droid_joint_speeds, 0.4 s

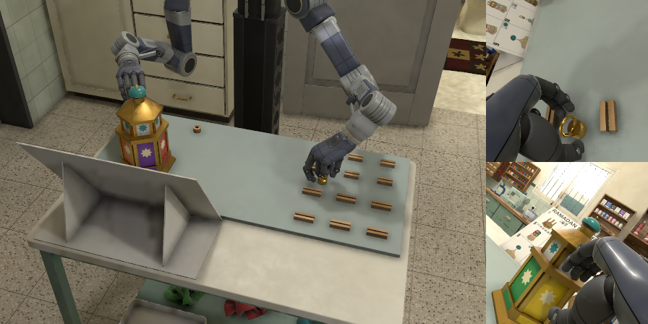R joints 70 5 -55 117 63 -61 -49, 491 -138 983, 56 41 -72, 58 42 69, 50, tips 14 15 124, 21 79 125, 4 79 125, -12 80 122, -27 82 109. L joints 63 50 -45 69 71 -96 -71, 485 396 880, 0 0 -100, -52 85 0, 40, tips 15 -20 124, 23 -75 126, 6 -74 125, -10 -40 66, -21 -39 60. Torso joints 569. Base. Camera 1598 583 1813, -73 -27 -63, -35 94 1

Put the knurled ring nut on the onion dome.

[0.00, 0.00, 0.00, 0.00, 0.00, 0.00, 0.00, 0.48, 0.000, 0.000, 0.000, 0.000, 0.000, 0.000, 0.000, 0.000, 0.000, 0.000, 0.000, 0.000, 0.000, 0.000, 0.000, -0.01, -0.04, -0.01, -0.04, -0.03, 0.05, -0.06, 0.88, 0.002, -0.039, -0.005, 0.000, 0.028, -0.002, 0.000, 0.026, -0.002, 0.000, 0.000, 0.000, 0.000, 0.000, 0.000, 0.000, 0.000, 0.000, 0.000]
